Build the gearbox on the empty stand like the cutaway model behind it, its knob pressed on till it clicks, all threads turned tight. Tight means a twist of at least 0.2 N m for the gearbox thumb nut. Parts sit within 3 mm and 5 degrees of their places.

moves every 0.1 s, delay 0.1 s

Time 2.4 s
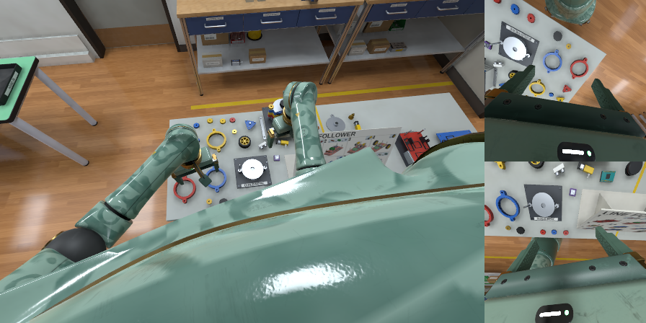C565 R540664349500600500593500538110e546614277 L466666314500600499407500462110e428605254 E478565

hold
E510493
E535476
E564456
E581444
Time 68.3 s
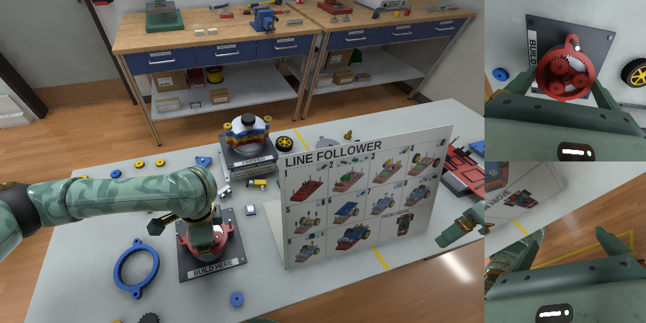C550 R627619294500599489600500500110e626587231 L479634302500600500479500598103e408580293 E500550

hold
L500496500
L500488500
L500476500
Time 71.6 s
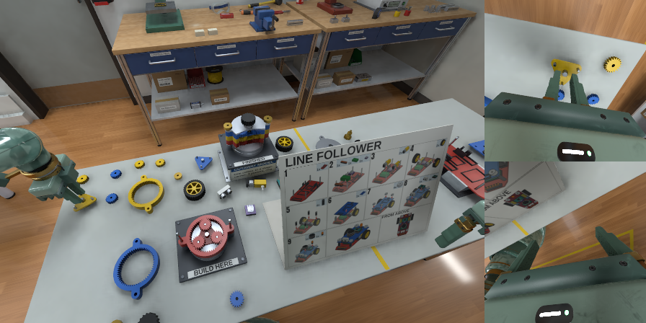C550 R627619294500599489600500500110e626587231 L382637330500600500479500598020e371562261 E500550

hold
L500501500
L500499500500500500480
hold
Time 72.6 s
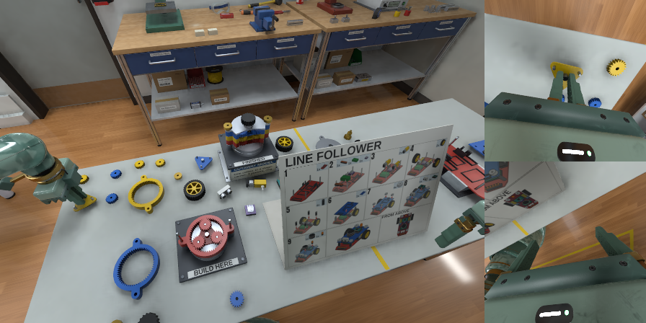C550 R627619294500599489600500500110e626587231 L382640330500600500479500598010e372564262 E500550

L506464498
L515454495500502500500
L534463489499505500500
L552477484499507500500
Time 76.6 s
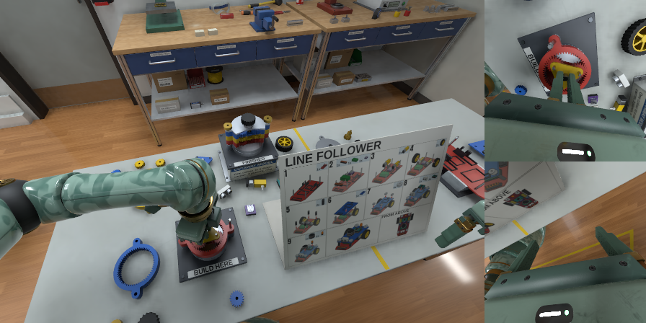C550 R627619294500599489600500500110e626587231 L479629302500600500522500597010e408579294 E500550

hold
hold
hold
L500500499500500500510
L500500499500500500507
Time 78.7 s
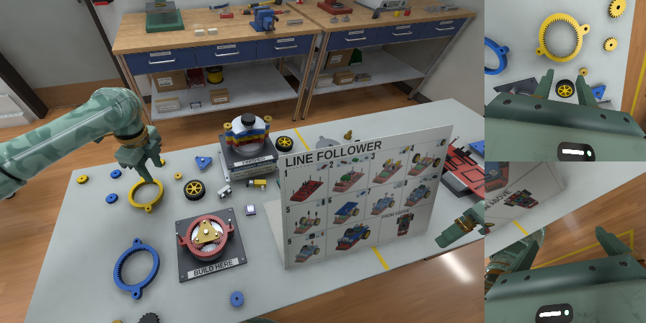C550 R627619294500599489600500500110e626587231 L437621344501600499522501597043e392569288 E500550

L454512545
L457517542
L464523536
L477525522
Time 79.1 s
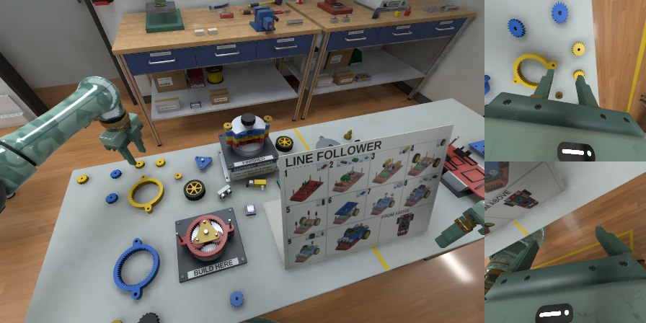C550 R627619294500599489600500500110e626587231 L417627362501600499522501597043e399570293 E500550

L490522509
L497514502
hold
L501501500501500501500
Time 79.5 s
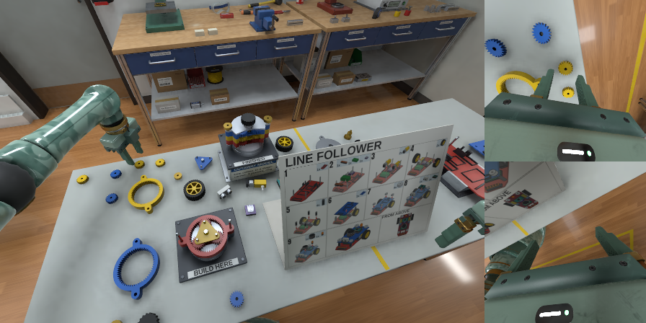C550 R627619294500599489600500500110e626587231 L411635368501600499522501597043e405571297 E500550

hold
hold
L499503500
L498508500
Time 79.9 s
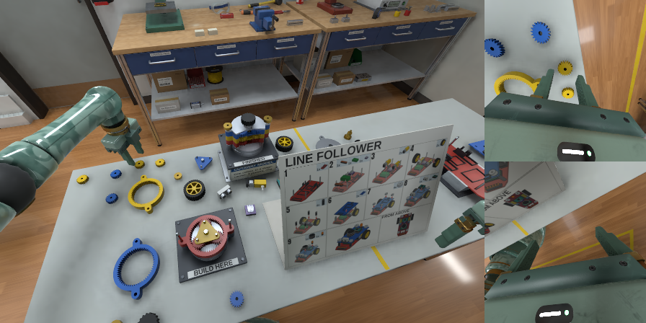C550 R627619294500599489600500500110e626587231 L411636368500600500522500597043e405572297 E500550

L498515499
L498519499
L499516500
L500510500
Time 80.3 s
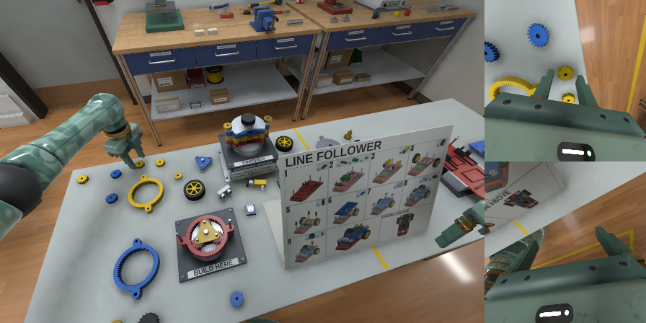C550 R627619294500599489600500500110e626587231 L411642368500600500522500597043e407573297 E500550

L500505500
hold
hold
L500499499500500500460
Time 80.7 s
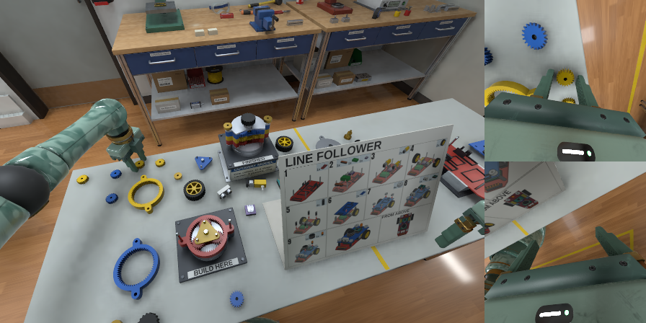C550 R627619294500599489600500500110e626587231 L411645368500600500522500597043e409574297 E500550

L500499499500500500460
L500499500500500500471
hold
hold
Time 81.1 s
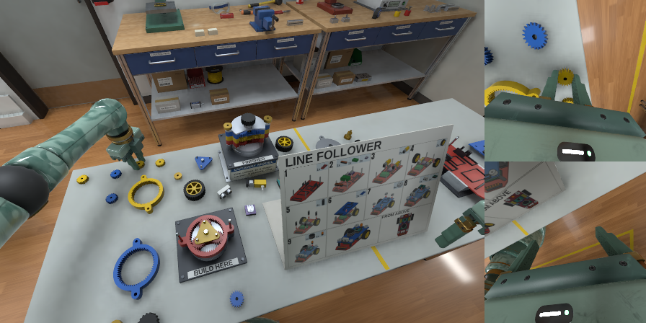C550 R627619294500599489600500500110e626587231 L411644368500600500522500597027e409574297 E500550

L500500499
hold
hold
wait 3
L500491500
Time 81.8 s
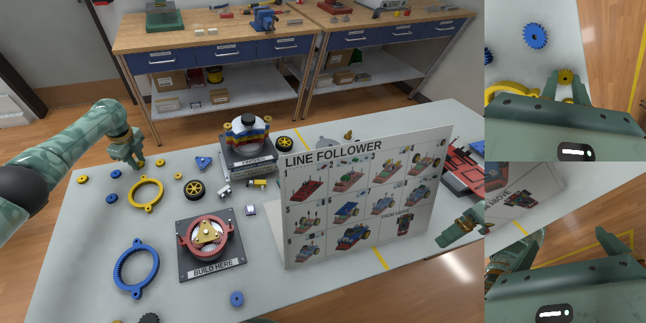C550 R627619294500599489600500500110e626587231 L411644368500600500522500597027e409574297 E500550

L500480499
L503464496
L510455491500499500500
L524462478500498500500
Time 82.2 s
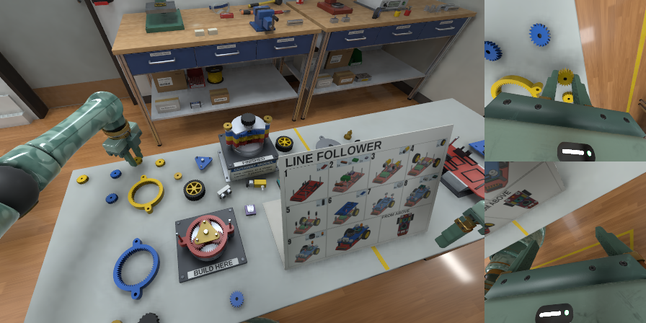C550 R627619294500599489600500500110e626587231 L411637367500600500522500597027e405572296 E500550

L538477464499498499500
L545486457499498499500
L548488456499497499500
L548489456498497499500
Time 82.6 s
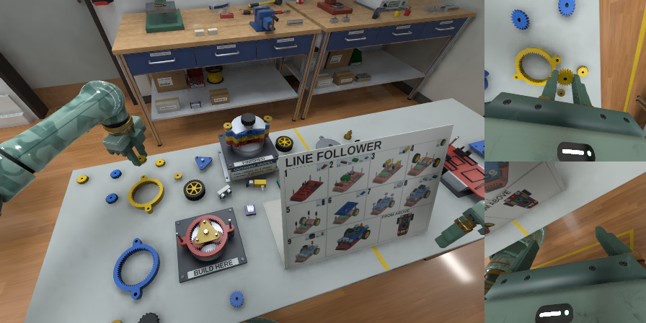C550 R627619294500599489600500500110e626587231 L425624355499600502519499598027e395572289 E500550

L548489455498497499500
L547489456
L548489456499498500500
L548489457499497500500
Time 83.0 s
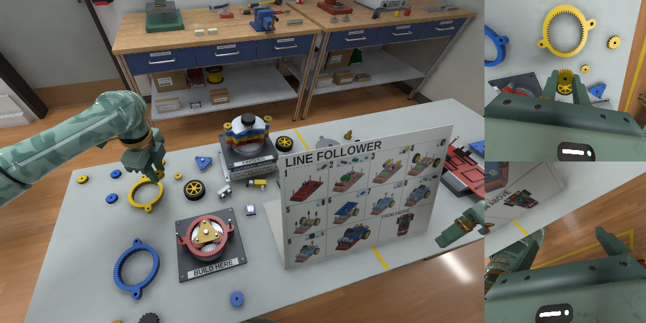C550 R627619294500599489600500500110e626587231 L445620337500600501516499599027e392571288 E500550

L548489456499497499500
L547489456499497499500
L548489456499497500500
L549489456499497500500
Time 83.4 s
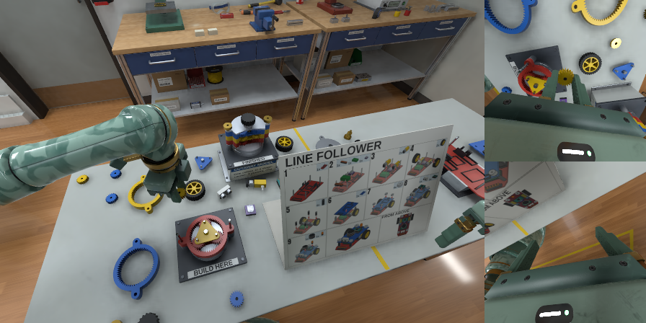C550 R627619294500599489600500500110e626587231 L465615319500600501511499599027e398568293 E500550

L545493459
L535512467499498499500
L523531479e521528498
L511533490e511531491
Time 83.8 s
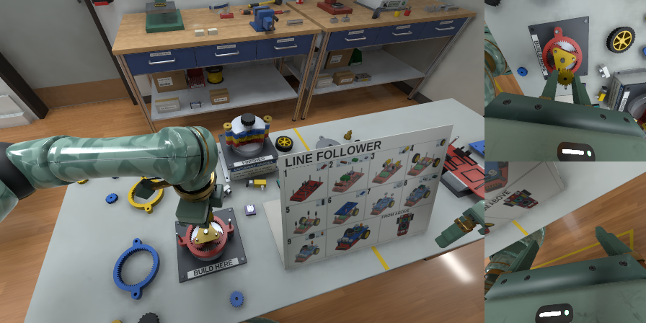C550 R627619294500599489600500500110e626587231 L483614303500600500508500600027e411567302 E500550

L503524497e503522490
L500513499
hold
hold
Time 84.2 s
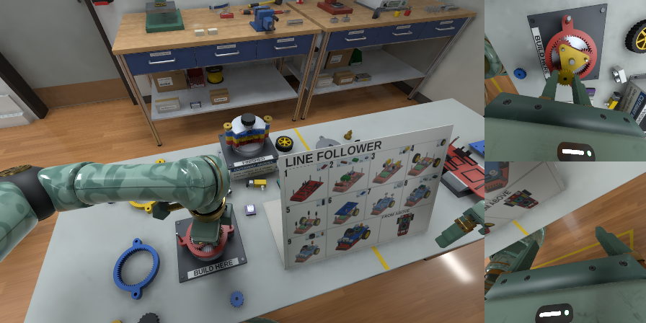C550 R627619294500599489600500500110e626587231 L486625300500600500507500600027e414576298 E500550

hold
L500500500
L500502501
L500504501
L500505501
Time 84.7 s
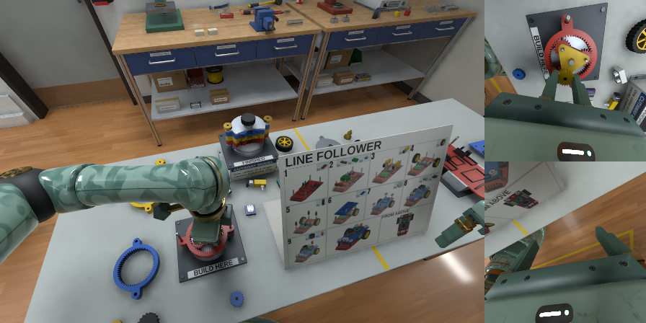C550 R627619294500599489600500500110e626587231 L486626301500600500507500600027e414577298 E500550

L500505500
L500505500
L500505500
L500505500
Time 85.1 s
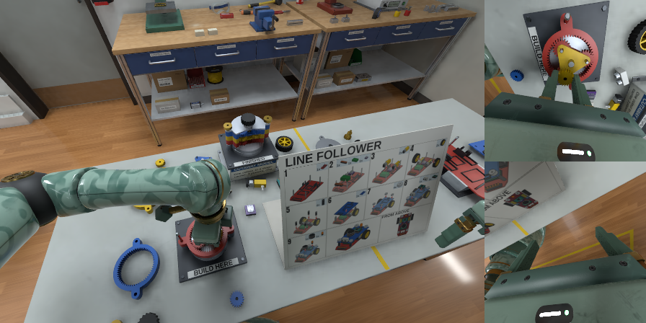C550 R627619294500599489600500500110e626587231 L486628301500600500507500600027e414578297 E500550

L500505500
L500505499
L499504499
hold
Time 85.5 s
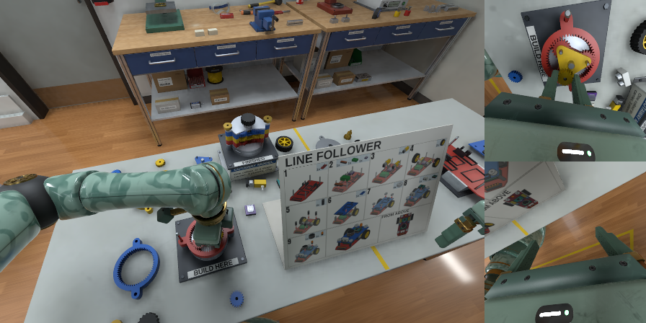C550 R627619294500599489600500500110e626587231 L486630301500600500507500600027e414580297 E500550

L499500500
hold
hold
hold
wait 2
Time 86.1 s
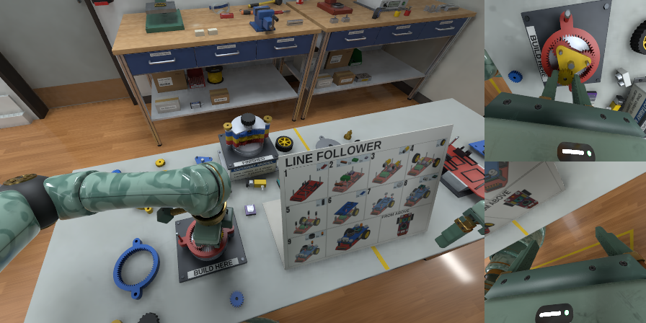C550 R627619294500599489600500500110e626587231 L486630301500600500507500600027e414580297 E500550

L499500500500500500510
L499500500500500501509
hold
hold
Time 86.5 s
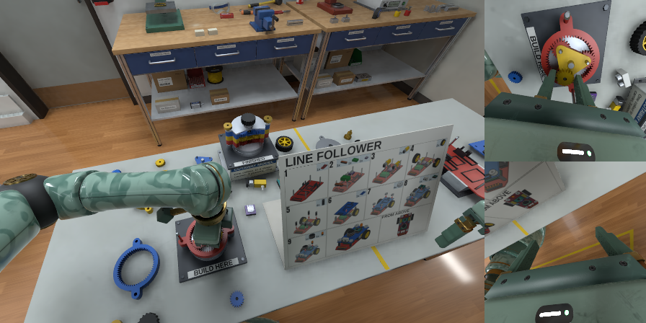C550 R627619294500599489600500500110e626587231 L486630301500600500507500600036e414580297 E500550

L500496499
L500489499
L499477500
L499461501
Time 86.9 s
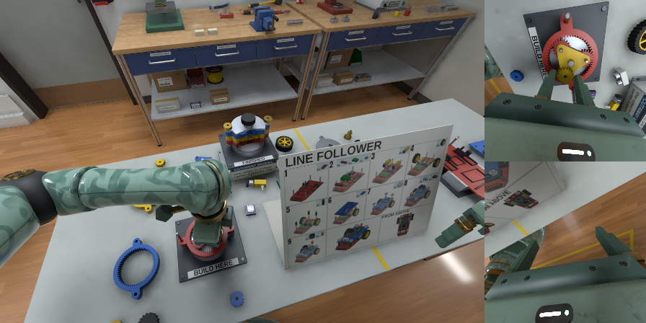C550 R627619294500599489600500500110e626587231 L486627301500600500507500600036e414578298 E500550

L493456508500498500500
L479472525500495500500e481479500
L467492540500493500500
L461505546500492500500
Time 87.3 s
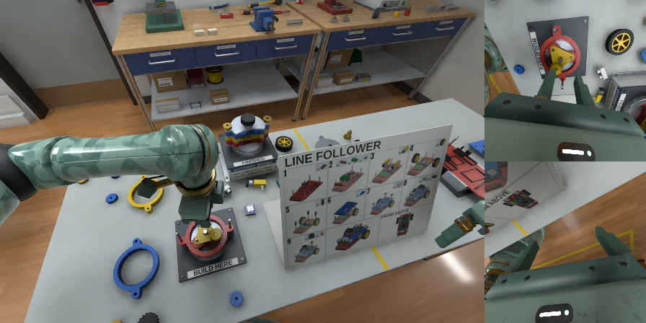C550 R627619294500599489600500500110e625587231 L480613308500600500503500600036e410566302 E500550

L461510548500492500507
L461511548500492500500
L461511548500491500500
L460511549501491500500e493507492
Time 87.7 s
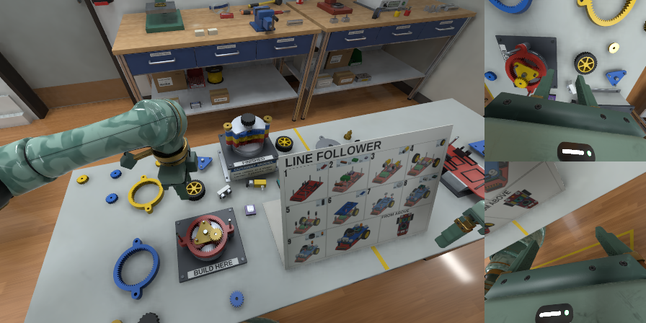C550 R627619294500599489600500500110e626587231 L463617328500600499491501600043e400567296 E500550

L460512549501492500500
L460512548501492500500
L461512548501492501500
L461512549501491501500
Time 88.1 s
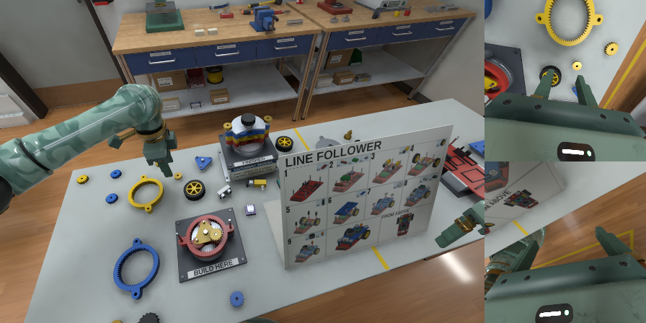C550 R627619294500599489600500500110e626587231 L446622349501600499478501598043e399569294 E500550

L463514547501492500500
L468520541501493500500
L475524531502494501500
L487523517502497501500
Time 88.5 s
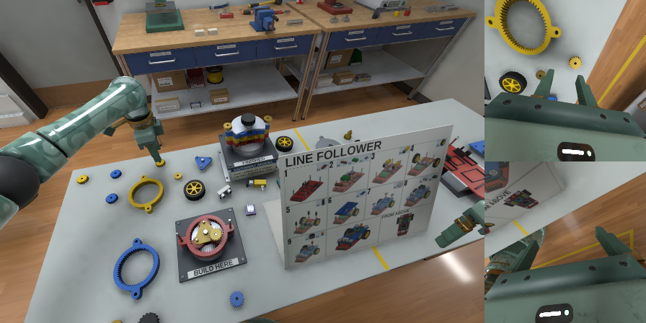C550 R627619294500599489600500500110e626587231 L431629367501600499468502595043e407570299 E500550

L496518506
L500510501
hold
hold
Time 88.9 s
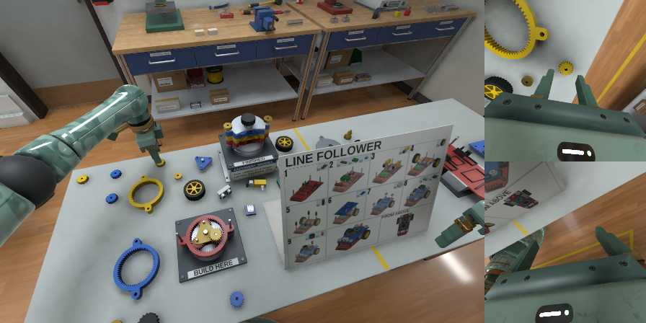C550 R627619294500599489600500500110e626587231 L429636370500600500466500594043e412571300 E500550

hold
L499504499
L499508499
L498515500
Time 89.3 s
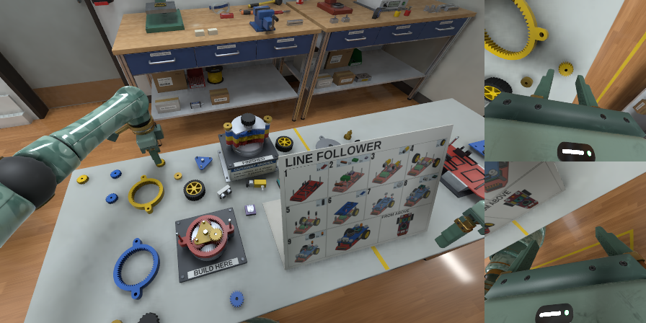C550 R627619294500599489600500500110e626587231 L429637370500600500466500594043e412572300 E500550

L498518500
L499516500
L500510500
L500505500
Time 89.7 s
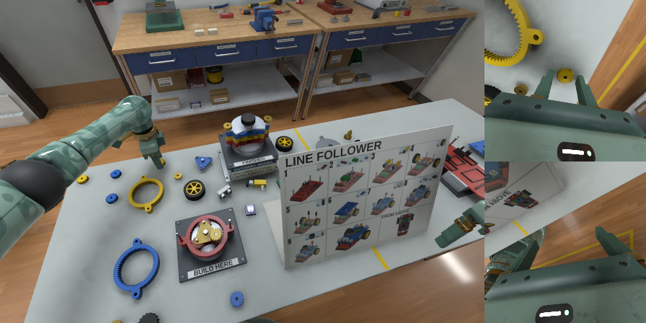C550 R627619294500599489600500500110e626587231 L429643370500600500466500594043e415574300 E500550

hold
hold
L500500499500500500460
L500500499500500500460
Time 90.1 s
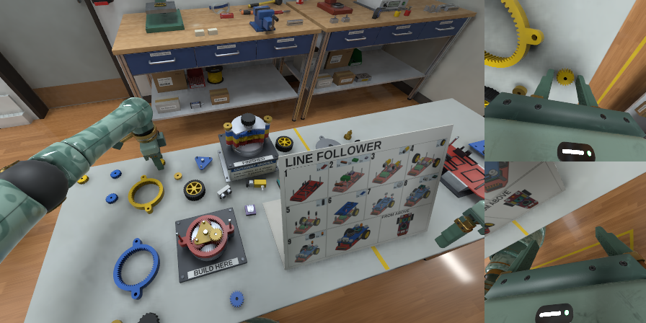C550 R627619294500599489600500500110e626587231 L428644370500600500466500594040e415574300 E500550

L500500500500500500472
hold
hold
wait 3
L500490499
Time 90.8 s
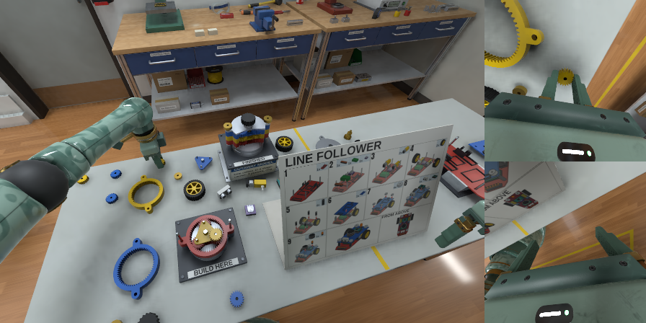C550 R627619294500599489600500500110e626587231 L428644370500600500466500594027e415574300 E500550

L500479498
L503463494500497500500
L510453487500493500500
L522460472499486500500
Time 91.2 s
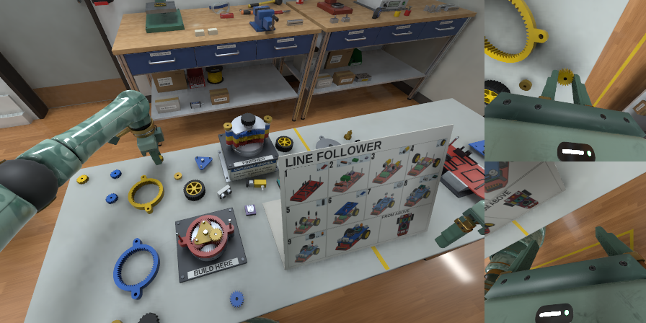C550 R627619294500599489600500500110e626587231 L429636369500600501465499594027e411572299 E500550

L533474457499479499500
L539483449499475499500
L541485447498474499500
L541486447498474499500
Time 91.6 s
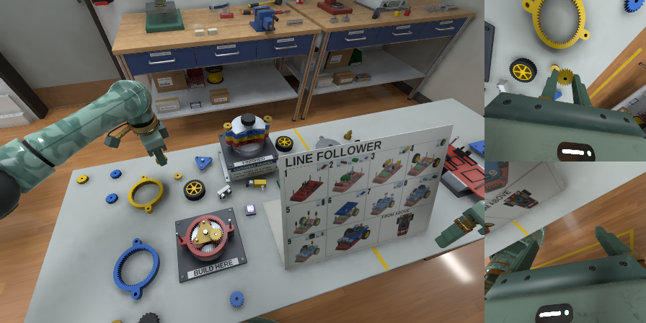C550 R627619294500599489600500500110e626587231 L441623354500600502441498580027e400570294 E500550

L541486448499474499500
L540485448499473499500
L541484447498473499500
L542485447498474499500
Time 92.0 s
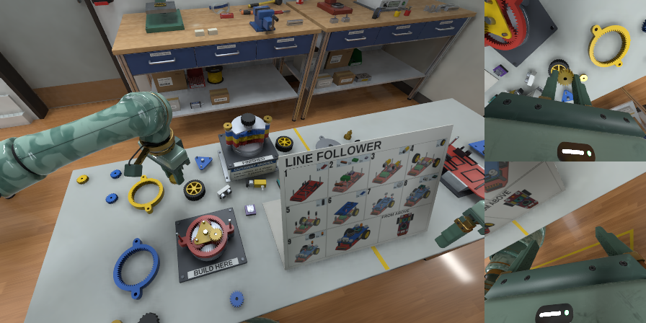C550 R627619294500599489600500500110e626587231 L458617332500600502415499552027e397566294 E500550

L540489450499475499500
L531508460499480500500
L521528472499486500500
L511532486499493499500
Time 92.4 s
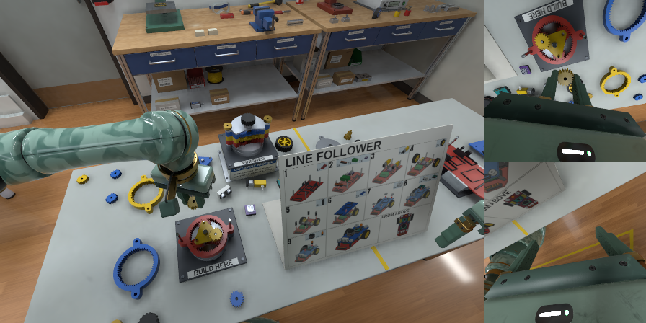C550 R627619294500599489600500500110e626587231 L473613314500600501403500523027e403562300 E500550

L504525495500497499500
L501513499
hold
L500500500
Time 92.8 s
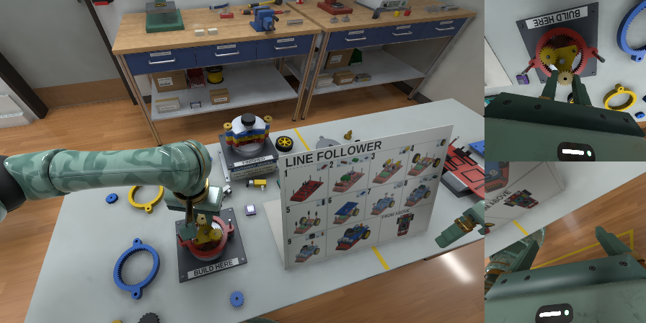C550 R627619294500599489600500500110e626587231 L477625308500600500401500513027e406569298 E500550

hold
hold
L499501500
L499502500
L499503500
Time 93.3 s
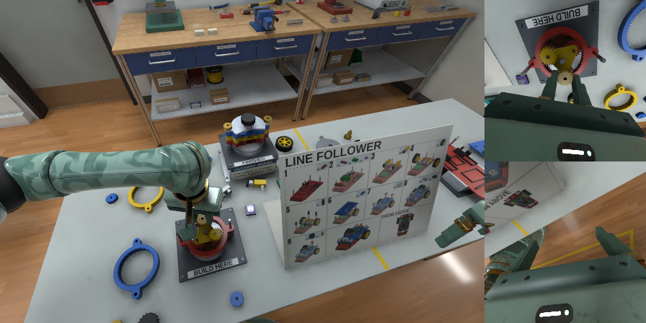C550 R627619294500599489600500500110e626587231 L477625309500600500401500513027e406569298 E500550

L499504500
L499504500
L500504500
L501504500
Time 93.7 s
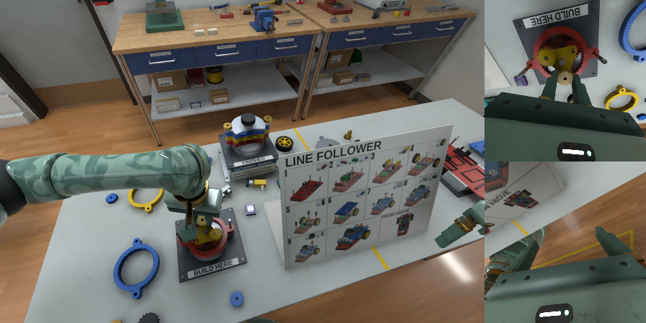C550 R627619294500599489600500500110e626587231 L477627309500600500401500514027e405570297 E500550

L501504500
L500504500
L500505499
L500505499
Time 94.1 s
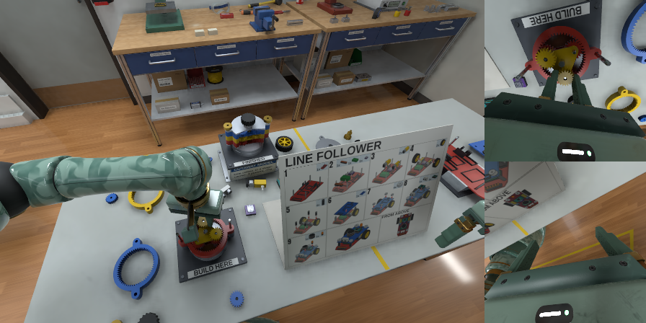C550 R627619294500599489600500500110e626587231 L477629309500600500401500513027e406571297 E500550

L500504500
L500500500
hold
hold
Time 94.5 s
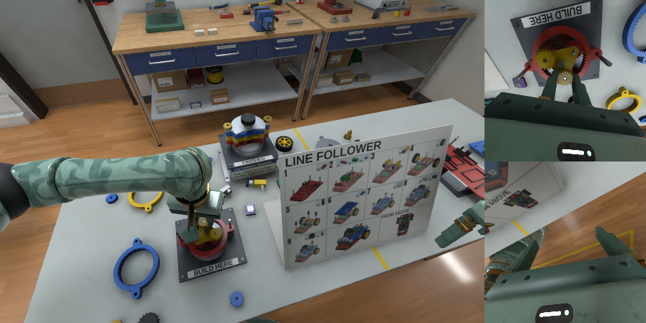C550 R627619294500599489600500500110e626587231 L477630309500600500401500513027e406572297 E500550

L500499499
hold
hold
hold
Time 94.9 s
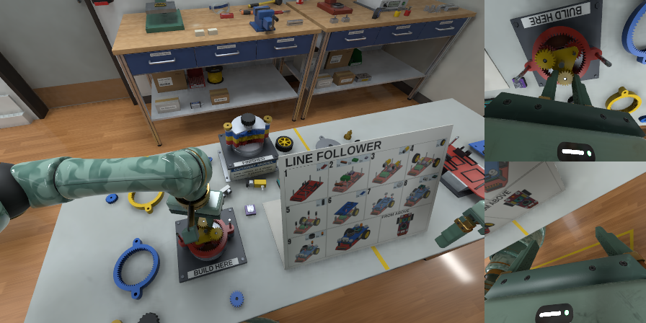C550 R627619294500599489600500500110e626587231 L477629309500600500401500513027e406572297 E500550

L500500500500500500510
L500500500500500500509
hold
hold
L500494499
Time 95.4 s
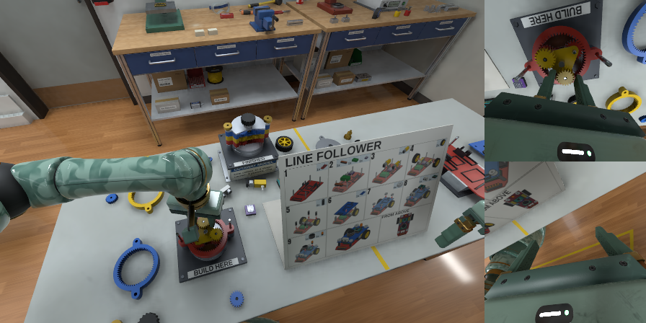C550 R627619294500599489600500500110e626587231 L477630309500600500401500513036e406572297 E500550

L500485499
L497470501500501500500
L492454503500503500500
L478458508500510500500
